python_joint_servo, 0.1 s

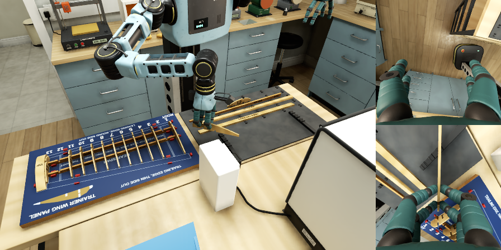R joints 59 59 -61 108 -105 96 -83, 456 -262 950, 1 0 -100, 60 -80 0, 0, tips 18 -6 131, 19 8 131, -19 7 131, -19 -7 131. L joints 57 115 -47 112 -73 97 -87, 303 506 1111, 0 0 -100, 0 -100 0, 112, tips 19 66 131, 19 -66 131, -19 -66 131, -19 66 131. Torso joints 731. Base. Camera 946 -637 1482, -64 40 -66, 55 83 -3
right.servo_j([1.022, 1.023, -1.064, 1.886, -1.830, 1.668, -1.440])
right.gripper.move(0.000)
right.move_thumb(0.018, -0.006, 0.131)
right.move_index(0.019, 0.008, 0.131)
right.move_middle(-0.019, 0.007, 0.131)
right.move_ring(-0.019, -0.007, 0.131)
left.servo_j([0.990, 2.008, -0.813, 1.947, -1.267, 1.685, -1.523])
left.gripper.move(0.112)
left.move_thumb(0.019, 0.066, 0.131)
left.move_index(0.019, -0.066, 0.131)
left.move_middle(-0.019, -0.066, 0.131)
left.move_ring(-0.019, 0.066, 0.131)
torso.move(0.731)
base.move(0.000, 0.000, 0.000)

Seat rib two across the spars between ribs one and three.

right.servo_j([0.965, 1.172, -1.030, 1.986, -1.786, 1.637, -1.273])
right.move_thumb(0.018, 0.006, 0.125)
right.move_index(0.019, -0.011, 0.121)
right.move_middle(-0.019, -0.010, 0.121)
right.move_ring(-0.019, 0.010, 0.121)
left.servo_j([0.989, 2.008, -0.812, 1.947, -1.269, 1.685, -1.523])
